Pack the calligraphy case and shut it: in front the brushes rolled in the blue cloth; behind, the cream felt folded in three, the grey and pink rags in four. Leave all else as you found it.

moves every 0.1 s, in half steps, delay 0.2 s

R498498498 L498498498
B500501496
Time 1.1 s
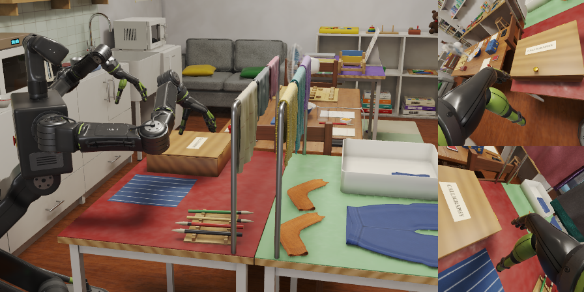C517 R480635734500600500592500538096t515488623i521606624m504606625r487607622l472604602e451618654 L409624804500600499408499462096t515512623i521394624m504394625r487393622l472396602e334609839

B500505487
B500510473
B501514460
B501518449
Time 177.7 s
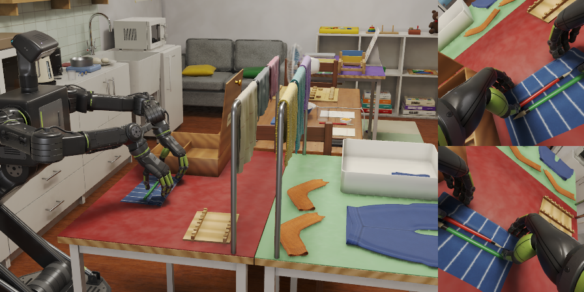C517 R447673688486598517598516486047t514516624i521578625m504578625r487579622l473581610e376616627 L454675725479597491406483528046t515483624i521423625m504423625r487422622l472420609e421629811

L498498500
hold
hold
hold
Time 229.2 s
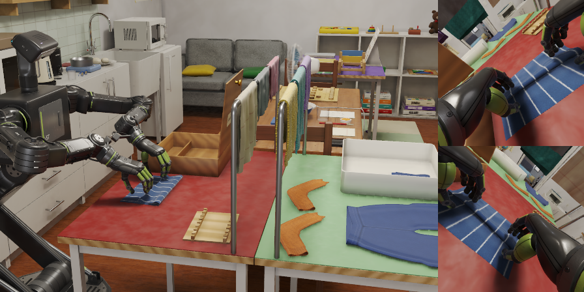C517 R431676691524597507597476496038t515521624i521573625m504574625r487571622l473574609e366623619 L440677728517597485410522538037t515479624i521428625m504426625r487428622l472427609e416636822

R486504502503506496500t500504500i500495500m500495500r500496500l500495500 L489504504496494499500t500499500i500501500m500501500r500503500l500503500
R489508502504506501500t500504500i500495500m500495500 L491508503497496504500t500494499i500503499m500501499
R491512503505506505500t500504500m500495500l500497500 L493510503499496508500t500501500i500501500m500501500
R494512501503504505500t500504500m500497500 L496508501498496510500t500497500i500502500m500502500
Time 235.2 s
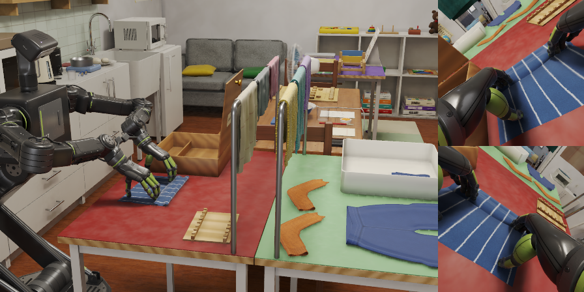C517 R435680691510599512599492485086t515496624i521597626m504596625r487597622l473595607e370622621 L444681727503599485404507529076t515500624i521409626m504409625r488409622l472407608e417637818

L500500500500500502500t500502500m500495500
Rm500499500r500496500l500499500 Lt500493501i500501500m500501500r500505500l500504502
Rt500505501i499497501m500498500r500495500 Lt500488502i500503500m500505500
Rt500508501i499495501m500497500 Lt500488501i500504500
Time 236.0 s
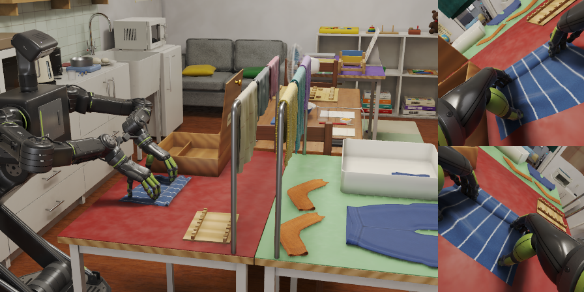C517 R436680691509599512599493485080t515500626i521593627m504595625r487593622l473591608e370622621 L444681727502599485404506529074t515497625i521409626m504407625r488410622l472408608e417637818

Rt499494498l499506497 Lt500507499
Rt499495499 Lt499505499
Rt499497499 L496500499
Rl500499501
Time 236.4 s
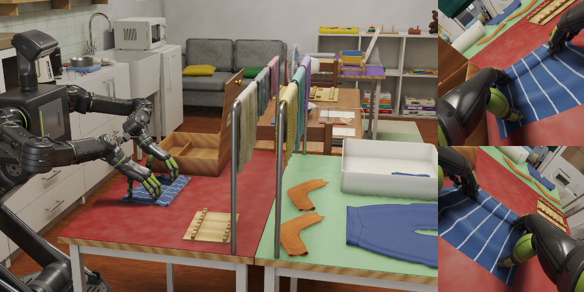C517 R436680691509599512599493485088t515495624i521598626m504598625r487598622l472598605e370622621 L444682727502599485404506528083t515503624i521405626m504405625r488405622l473407608e417637818

hold
Rl500499501
Rl500501500 Lt500500501
Rt499500500
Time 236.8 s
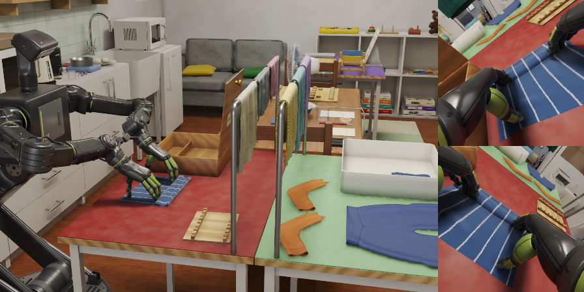C517 R436680691509599512599493485089t515494624i521598626m504598625r487598622l472597606e370622621 L444682727502599485404506528084t515504624i521405626m504405625r488405622l473407608e417637818

Lt500499501
Rt500501500
Lt501499500
hold
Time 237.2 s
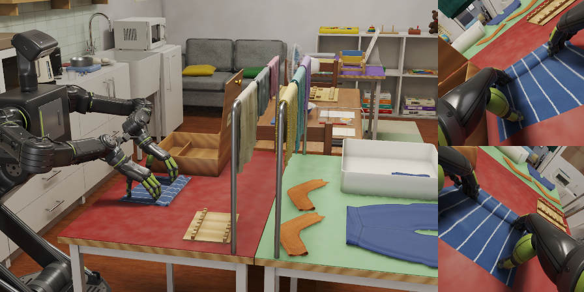C517 R436680691509599512599493485089t515494624i521598626m504598625r487598622l472598605e370622621 L444682727502599485404506529083t515503625i521405626m504405625r488405622l473407608e417637818

Rt500501501 Lt501498500
hold
Rt500502501 Lt501498500
hold
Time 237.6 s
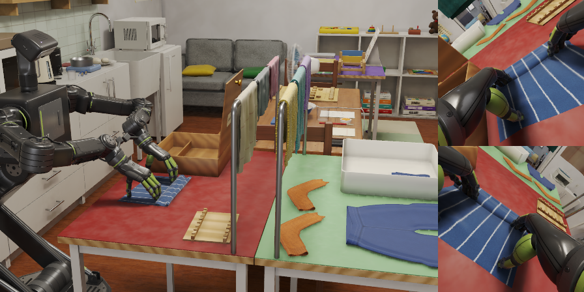C517 R436680691509599512599493485088t515495624i521598626m504598625r487598622l472599605e370622621 L444682727502599485404506529083t515503624i521405626m504405625r488405622l473407608e417637818

Lt501498500
hold
Lt501497500
hold
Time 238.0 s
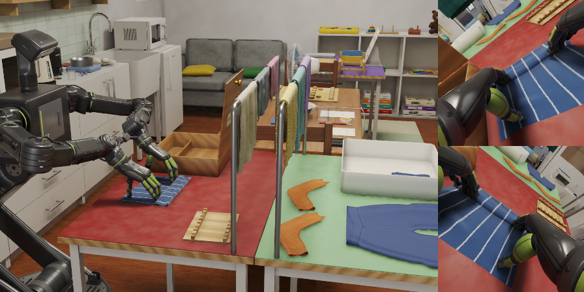C517 R436680691509599512599493485088t515495625i521598626m504598625r487598622l472599605e370622621 L444682727502599485404506529082t515502624i521405626m504405625r488405622l473407608e417637818

Rt499502500
Lt500498500
hold
Rr500499500 Lt500501501i500498500m500498501r500498500l499495498
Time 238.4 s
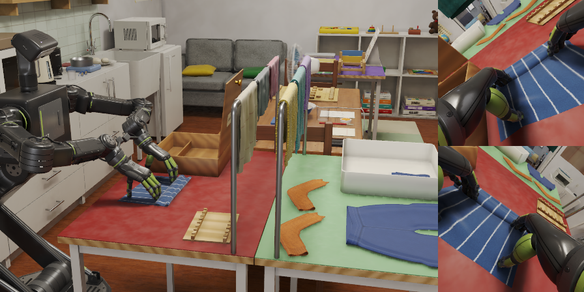C517 R436680691509599512599493485087t515496624i521598626m504598625r487598622l472599605e370622621 L444682727502599485404506529081t515501624i521405626m504405625r488405622l473407608e417637818

R498492500t500501500m500499500r501500500 L498496502500500498500
R496484501t500502500i500499500m500498500r500499500 L496494501t500500501i499500500m500499500r500499500l500497499
R496478501t500504500i500498500r500495500l500495502 L496492501i500499500m500499500r500501500
R496476501498498500500t500507501i500496500m500498500r500494500 L498488500t500496500i500501500m500501499r500505500l500504502
R496478497496494501500t500501500i501500500m500499500r500495500l500497501 L498486500499500496500t500492501i500504501m500502500
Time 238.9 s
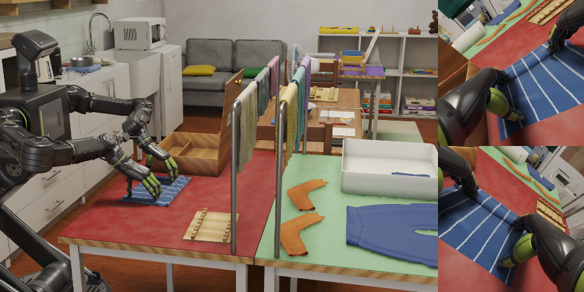C517 R435678691509599512599493485084t515498625i521596626m504597625r487596622l472597606e370621621 L444681727503599486404507529084t515502625i521403626m504403626r488403622l472403606e417637818

R495482493495490503500i500499500m500498500r500501500l500501500 L500488498t500495500i500503500
R496484489495488503500t500502500i500499500m500499500 L502488498t500503499i500498499r500502500
R494486485495488503500t500501500m500498500r500501500l500500501 L505484495500500498500t500501500i500499500m500501500
R493488479495488503500t500502500 L509482491501500496500t500501499i500503500m500504500
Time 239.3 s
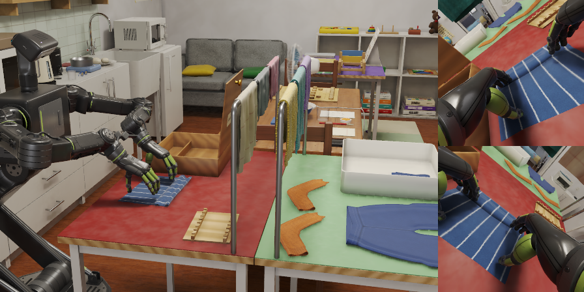C517 R435674689507599509599494492080t515500625i521594626m504595625r487594622l472596607e368618620 L444679727504599485405508529076t515497625i521405626m504405625r488408622l472407608e417636818

R492488474493488503500i500499500m500498500r500498500 L516482486t500497500m500505500r500503500l500503501
R490490472493490503500t500502500m500499500l500499500 L521484483500500498500m500505500e509488479
R490490472495490503500t500500499i500499500m500498500r500498500l500498501 L524484479501500496500t499496500i500506500m500505500r500504500l500504501e511484480
R492492472495488503500t500501500m500499500 L524488478i500503500m500505500r500504500l500504501
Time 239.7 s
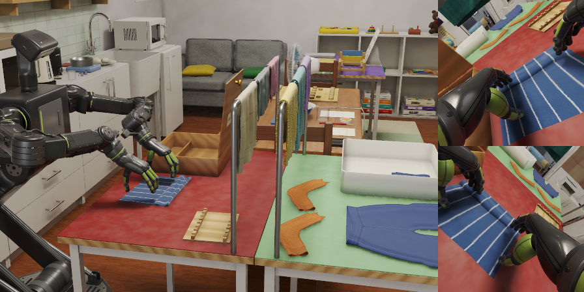C517 R433672684504600506600496500076t515502625i521593626m504593625r487593622l472594607e364616617 L447676724506599485405510529073t516497625i521408626m504409625r488410622l472409608e419634815

R492492472493488503500t500501500i500498500m500498500r500498500l500498501 L526492478502500498500t500494500i500506500m500505500r500504500l500506500
R492494472493488503500t500503500i500499500m500499500r500498500 L527496472502498500500t500497500i500508500m500505500r500504500l500505500
R492496474495488503500t500502500i500498500m500498500r500497500l500498501 L529500468502498500500t500494500i500510500m500508500r500508500l500504500
R492498476498488502500i500499500m500499500 L532500467504498501500t500491500i500509500m500505500r500505500l500505500
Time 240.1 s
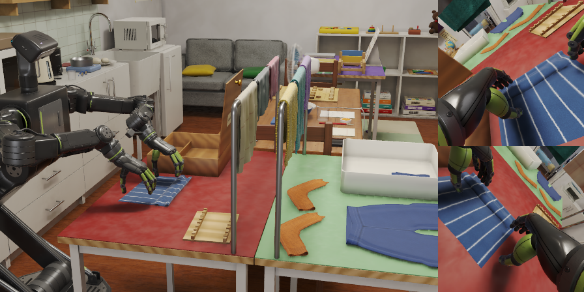C517 R432671677501600501600499510073t515504625i521592626m504591625r487591621l472592608e359614614 L454674718507599487405511528060t515491625i521416626m504416625r488415622l472416609e421632809

R491496478498488500500t500506500i500496500m500497500r500497500l500497501 L532498467504498503500t500490500m499505500r500505500
R491498478500488500500t500499500i501500500m500499500 L527498470503498505500t500491500i500506500m499505500r500505500l500504500
R493498481500488500500t500504500i500498500m500498500r500497500l500498500e477492490 L522500475503498505500t500494500i500506500m500505500r500505500l500505500
R491498480500486500500t500501500i500498500m500498500l500499500e479494493 L520500477502498502500i500506500m500505500r500505500l500505500
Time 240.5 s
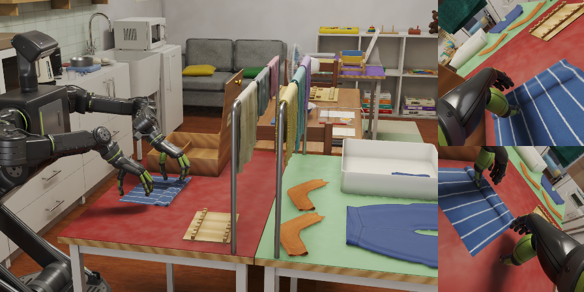C517 R430671672501600500598500518067t515508625i521589626m504589625r487588621l473589609e353614611 L461674712506599490404508527044t515482625i521424626m504422625r488422622l472421609e423632799

R491496480500486500500i500499500m500499500r500498500l500498500 L518502479502498500500t500496500i500506500m500505500r500506500l500505500
R491498480500488500500t500501500i500498500m500498500 L513502482t500495500m500505500r500506500l500505500
R493498481500488500500t500502500i500499500m500499500r500497500l500497500 L510504485500498498500t500495500i500504500m500505500r500506500l500505500
R493498481500488500500t500506500i500497500m500498500 L510504489t500497499i500503499m500501499l500504500
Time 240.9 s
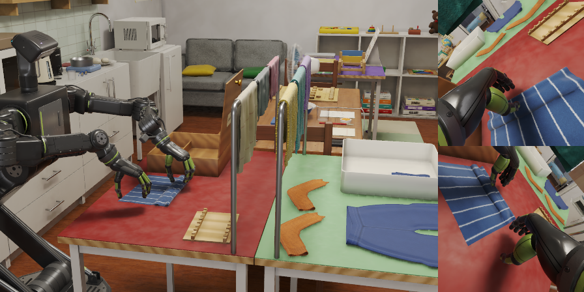C517 R429671668500600500596499528064t515509625i521588626m504588625r487585621l473587609e348614609 L465675707504600492404506526031t515477625i521432626m504429626r488429622l472427609e424631792

R493498481500486500500t500504500i500495500m500495500r500497500l500498500 L507506493t500493498i500504499m500502499
R491498480500486500500t500502500 L505506497500500498500t500499500i500500499m500502500
R491498480500488500500t500501500i500495500m500495500r500498500l500498500 L502506498i500499500l500501500
R492498485500490500500t500503500i500499500m500499500 L502504500t500499500i500501500m500499500
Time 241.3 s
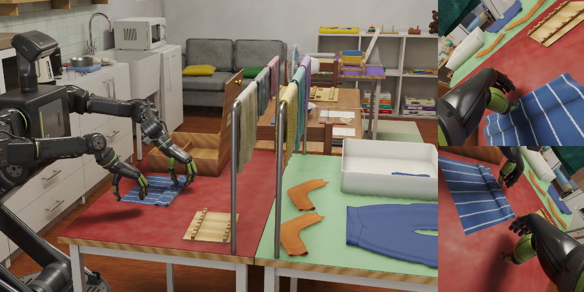C517 R428671663500600500593500537056t515513625i521584626m504584625r488582622l473584609e344614608 L467677704504600492404506526021t515470624i521436625m504432625r488434622l472431609e423632789

R494496487500490500500t500501500i500498500m500498500 L502506500t500501500i500500501m500501500
R495496491500492500500t500502500i500498500r500499500 L500506500t500501500
R495498493500494500500t500499500m500498500 L498506500t500501500i500499500
Ri500499500 L500504502
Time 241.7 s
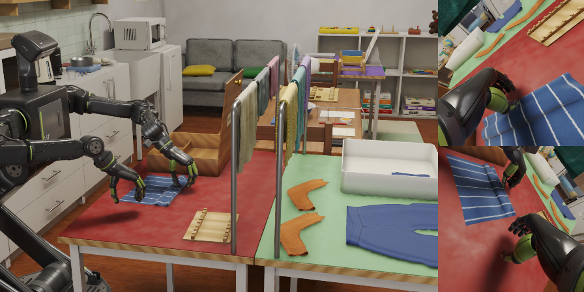C517 R426671659500600500590499544051t515515625i521581626m504581625r488581622l473582609e341615607 L468679703505600493404507526022t515471624i521436625m504433625r488434622l472432609e423633789

Rt500499500
hold
hold
hold
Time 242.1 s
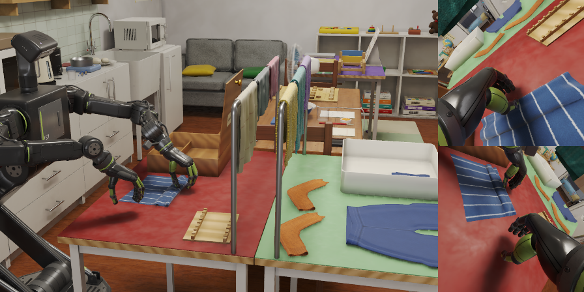C517 R426671658500600500589499546050t515514625i521579626m504580625r488580622l473582609e341615607 L468679703505600492404507526022t515471624i521435625m504434625r488434622l472432609e423633788

Lt500501501
L495502503
L489502506498498498500
L484502510
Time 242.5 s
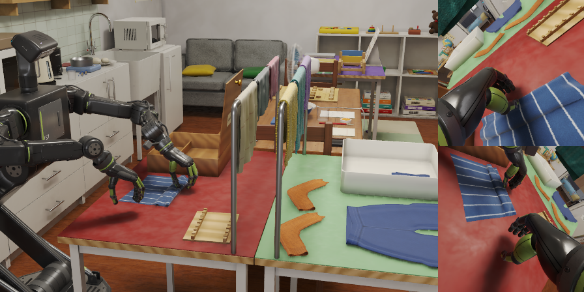C517 R426671658500600500589500546050t515514625i521579626m504580625r488580622l473582609e341615607 L468679703505600492404507526022t515472624i521435625m504434625r488434622l472432609e423633788

L484500510
L485500508e501496508
L483500505
L483498505
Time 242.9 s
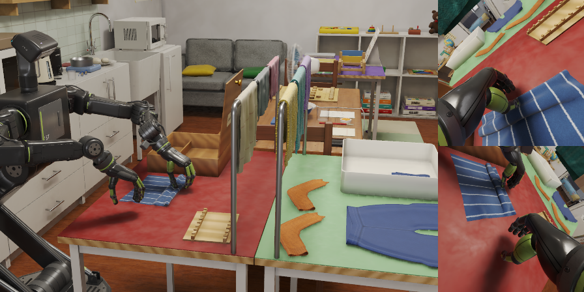C517 R426671658500600500589500546050t515514625i521579626m504580625r488580622l473582609e341615607 L465679704506599492403508525022t515471625i521435625m504434625r488434622l472432609e423633791

L485500506
L485498504
L485498504
L485498506
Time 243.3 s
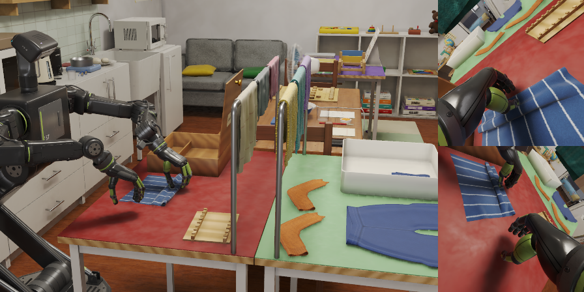C517 R426671658500600500589500546050t515514625i521579626m504580625r488580622l473582609e341615607 L462680705506599492403508525022t515472625i521435625m504434625r488434622l472432609e423634792

L485498506t500500499
L485498506
L483498505
L487498504
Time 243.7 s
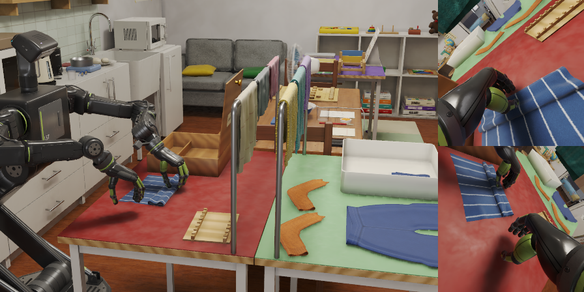C517 R426671658500600500589500546050t515514625i521579626m504580625r488580622l473582609e341615607 L458679706506599492403508525021t515471624i521435625m504434625r488434622l472432609e423634793

hold
Lt500502501
hold
hold
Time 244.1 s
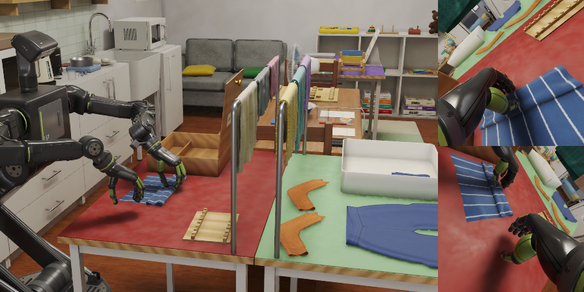C517 R426671658500600500589500546050t515514625i521579626m504580625r488580622l473582609e341615607 L457679706506599492403508525021t515470624i521435625m504434625r488434622l472432609e423634793

Lt499503501
hold
hold
Lt500503501
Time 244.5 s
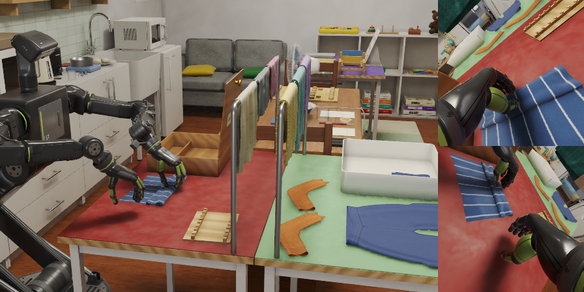C517 R426671658500600500589500546050t515514625i521579626m504580625r488580622l473582609e341615607 L457679706506599492403508525021t515471624i521435625m504434625r488434622l472432609e423634793

hold
hold
Lt500503500
L497500504
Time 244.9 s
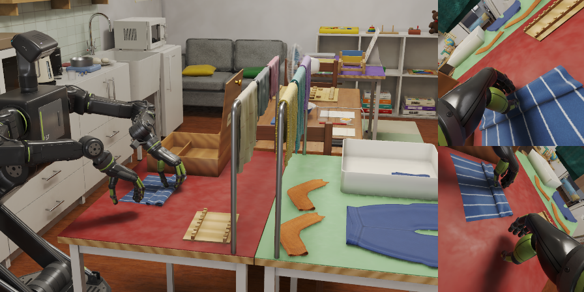C517 R426671658500600500589500546050t515514625i521579626m504580625r488580622l473582609e341615607 L457679706506599492403508525021t515471625i521435625m504434625r488434622l472432609e423634793

L491498505500500502500t500503500
L487498506500502502500
L485498506500502502500
L483498505
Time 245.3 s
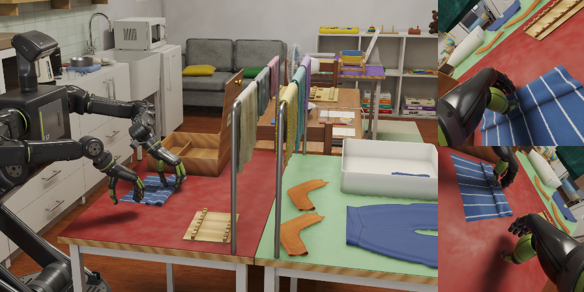C517 R426671658500600500589500546050t515514625i521579626m504580625r488580622l473582609e341615607 L456679706505600492403507525022t515472624i521435625m504434625r488434622l472432609e423634794

L483498505
L485498506t500499500
L485498506
L483498505t500498500
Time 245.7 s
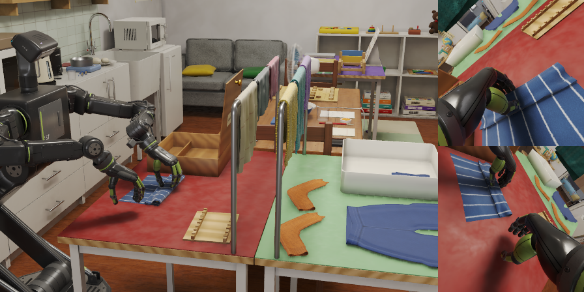C517 R426671658500600500589500546050t515514625i521579626m504580625r488580622l473582609e341615607 L453679707504600492404506526024t515474625i521435625m504434625r488434622l472432609e423635795

L483498505
L485498506e501492504
L485496506e501492504
L483496505
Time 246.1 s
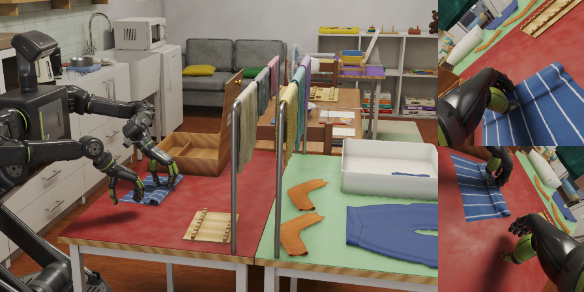C517 R426671658500600500589500546050t515514625i521579626m504580625r488580622l473582609e341615607 L449679708504600492403506526022t515471624i521435625m504434625r488434622l472432609e423634796

L483498505
L483498505
L483498505
L483498505
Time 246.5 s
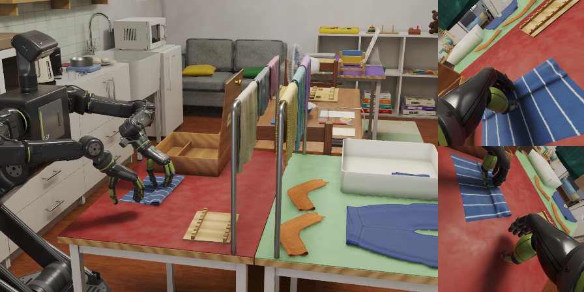C517 R426671658500600500589500546050t515514625i521579626m504580625r488580622l473582609e341615607 L445679709504600492404506526022t515472624i521435625m504434625r488434622l472432609e423634796

L485498506
L485498506
L483498505
L483498505
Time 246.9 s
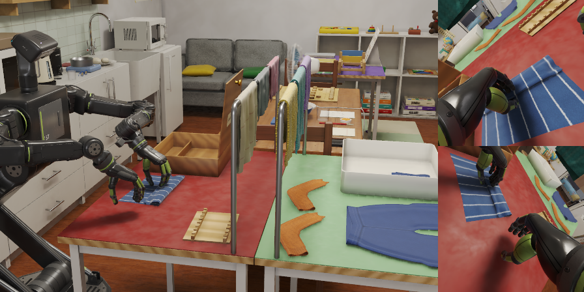C517 R426671658500600500589500546050t515514625i521579626m504580625r488580622l473582609e341615607 L442679710504600492404506526022t515472624i521435625m504434625r488434622l472432609e423635797

L483498505
L485498506
hold
L496498501
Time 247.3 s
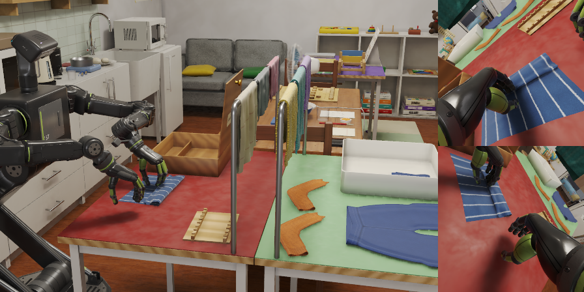C517 R426671658500600500589500546050t515514625i521579626m504580625r488580622l473582609e341615607 L439679710504600492404506526022t515472624i521435625m504434625r488434622l472432609e422636797

L498498502
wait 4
L500490502
L502482502498498498500
L504480501
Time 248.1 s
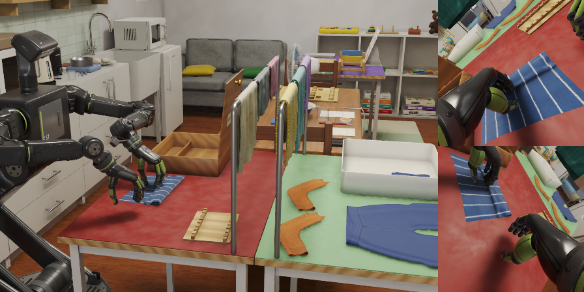C517 R426671658500600500589500546050t515514625i521579626m504580625r488580622l473582609e341615607 L438679710504600492404506526022t515472624i521435625m504434625r488434622l472432609e422635797

L508484499500500498500
L514486498
L521488497
L531490495
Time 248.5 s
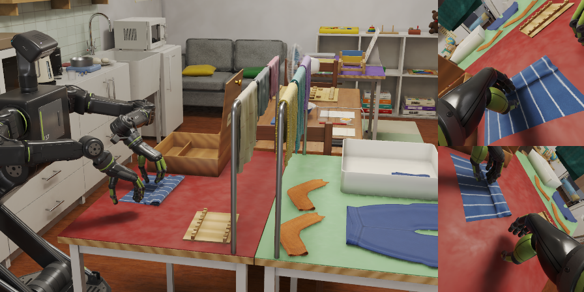C517 R426671658500600500589500546050t515514625i521579626m504580625r488580622l473582609e341615607 L440675710505600492403507525022t515472624i521435625m504434625r488434622l472432609e423634797

L540492492e503488494
L542496491
L544498491
L548500492
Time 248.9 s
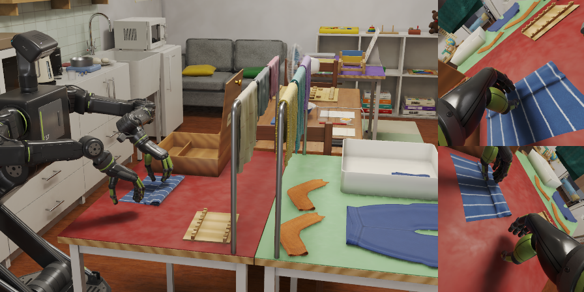C517 R426671658500600500589500546050t515514625i521579626m504580625r488580622l473582609e341615607 L448674708505600492403507525022t515472624i521435625m504434625r488434622l472432609e423632795

L548502492
L537504494
L525506496
L512510498
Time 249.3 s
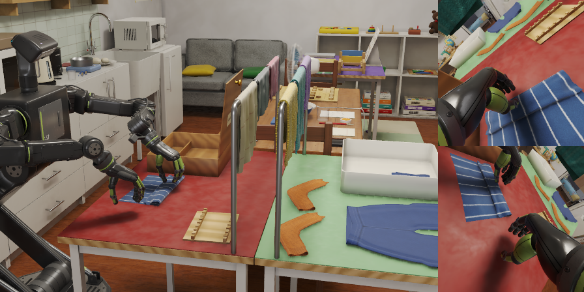C517 R426671658500600500589500546050t515514625i521579626m504580625r488580622l473582609e341615607 L459675706505600492403507525022t515471624i521435625m504434625r488434622l472432609e423632793

L506512501500500502500
L502514502
L500514502500500502500
L493510503
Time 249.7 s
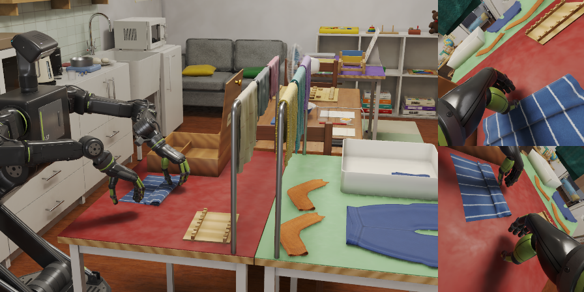C517 R426671658500600500589500546050t515514625i521579626m504580625r488580622l473582609e340615607 L461677705504600492403506525022t515471624i521435625m504434625r488434622l472432609e423633792

L489502504e500498500
L485500506e501492506
L483500505t500502500e500500502
L483502505e500504502
